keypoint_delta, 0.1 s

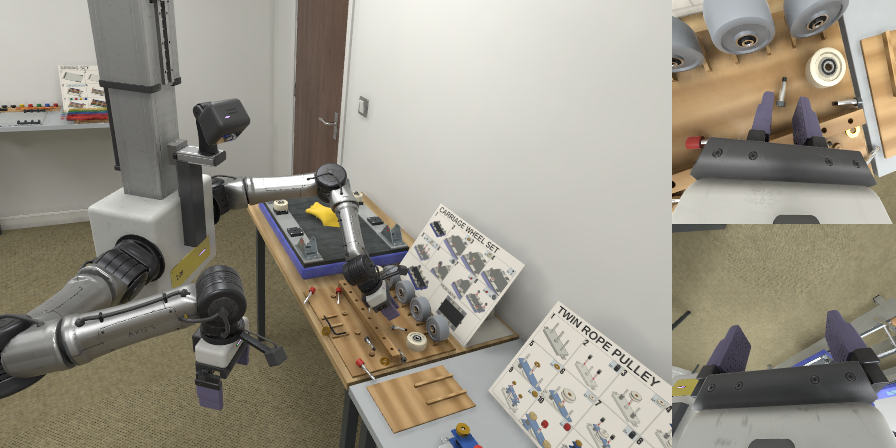R -148 617 590, 0 100 0, -23 0 -97, 94. L 227 862 1117, 64 77 -3, -5 0 -100, 27. Base. Camera 932, 3 46 89, 100 -7 0

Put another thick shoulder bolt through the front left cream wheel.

R500500500 L510529497500500502499500502 B500500500
